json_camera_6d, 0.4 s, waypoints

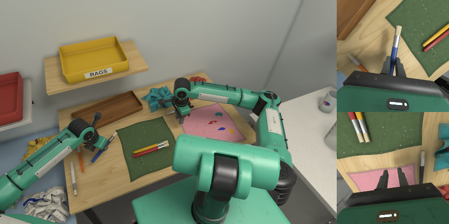R 57 36 1111, -1 67 75, -38 -69 61, 27. L -292 157 996, 13 44 89, 89 34 -30, 15. Base. Camera 921, 1 -67 -74
{"right": {"position": [0.057, 0.036, 1.111], "rotation": [-0.923, 0.281, -0.261, -0.384, -0.691, 0.613], "gripper": 0.027}, "left": {"position": [-0.292, 0.157, 0.996], "rotation": [0.428, -0.835, 0.346, 0.894, 0.335, -0.297], "gripper": 0.015}, "base": [0.000, 0.000, 0.000]}

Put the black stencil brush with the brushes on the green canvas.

{"right": {"position": [0.070, -0.011, 1.166], "rotation": [-0.924, 0.282, -0.260, -0.383, -0.692, 0.611], "gripper": 0.027}, "left": {"position": [-0.179, 0.143, 1.019], "rotation": [0.756, -0.634, 0.165, 0.610, 0.591, -0.528], "gripper": 0.000}, "base": [0.000, 0.000, 0.000]}
